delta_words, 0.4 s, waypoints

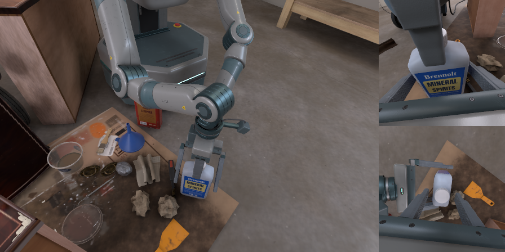R 76 544 329, 0 100 0, -25 0 -97, 70. L 74 647 312, -18 50 -85, -98 0 20, 128. Camera 748, 6 74 67, 100 -8 0

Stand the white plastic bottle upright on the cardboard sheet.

R right 2 up 47 near 1 tipnear 6 tipright 6 L right 11 up 15 away 54 ccw 1 open 1
